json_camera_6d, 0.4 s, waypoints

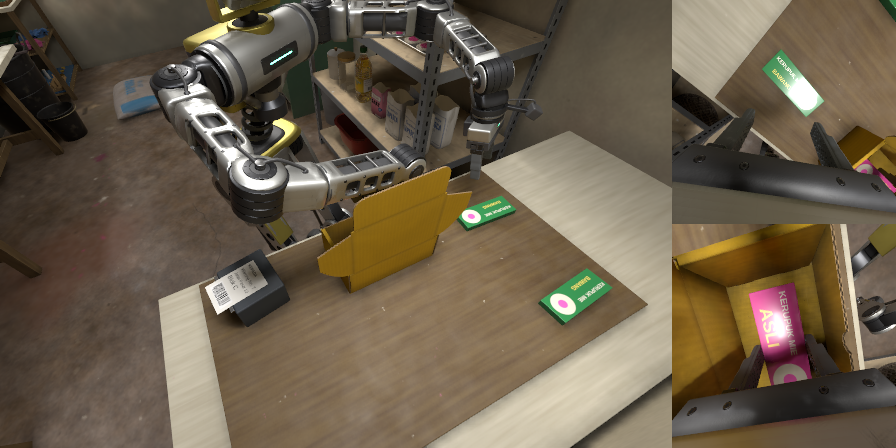R 100 32 744, -17 71 68, -42 -67 61, 57. L 353 -147 755, 21 70 68, -56 66 -50, 78. Base. Camera 662, -7 -64 -77
{"right": {"position": [0.100, 0.032, 0.744], "rotation": [-0.891, 0.186, -0.414, -0.423, -0.674, 0.606], "gripper": 0.057}, "left": {"position": [0.353, -0.147, 0.755], "rotation": [0.798, 0.282, -0.532, -0.565, 0.657, -0.499], "gripper": 0.078}, "base": [0.000, 0.000, 0.000]}

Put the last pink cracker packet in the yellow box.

{"right": {"position": [0.100, 0.033, 0.745], "rotation": [-0.885, 0.201, -0.421, -0.438, -0.668, 0.602], "gripper": 0.079}, "left": {"position": [0.354, -0.147, 0.755], "rotation": [0.798, 0.277, -0.535, -0.563, 0.658, -0.499], "gripper": 0.078}, "base": [0.000, 0.000, 0.000]}
